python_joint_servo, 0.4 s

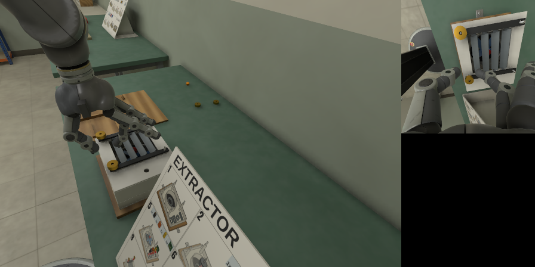R joints -66 14 -59 141 12 34 -2, 403 57 139, 7 -2 -100, 96 -27 7, 33, tips 0 -29 176, 30 122 159, 0 27 178, -30 124 157. Torso joints 823. Base. Camera 344 -406 511, 48 62 -63, 81 -58 5
arm.servo_j([-1.158, 0.243, -1.023, 2.459, 0.215, 0.598, -0.038])
arm.gripper.move(0.033)
arm.move_thumb(0.000, -0.029, 0.176)
arm.move_index(0.030, 0.122, 0.159)
arm.move_middle(0.000, 0.027, 0.178)
arm.move_ring(-0.030, 0.124, 0.157)
torso.move(0.823)
base.move(0.000, 0.000, 0.000)

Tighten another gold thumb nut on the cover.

arm.servo_j([-0.930, 0.193, -0.763, 2.442, 0.170, 0.602, -0.787])
arm.gripper.move(0.034)
arm.move_thumb(0.000, -0.030, 0.176)
arm.move_index(0.030, 0.124, 0.157)
arm.move_ring(-0.030, 0.124, 0.158)
